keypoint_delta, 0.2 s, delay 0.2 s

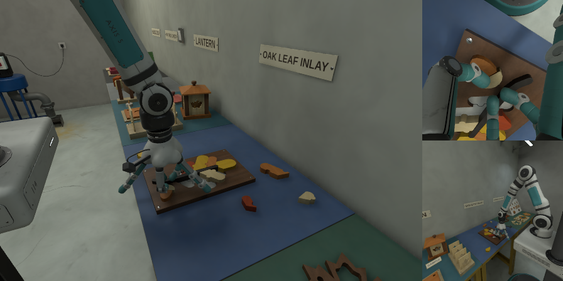R -124 403 488, 1 100 4, 1 -4 100, 22, tips 0 -19 132, 110 -36 132, 11 15 132, -11 16 132, -113 -36 130. Base. Camera 439, 0 48 88, 100 1 0

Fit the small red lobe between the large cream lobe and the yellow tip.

R550485492509500489488500507t500495500i504499496m503504500r497504500l500500500 B500500500
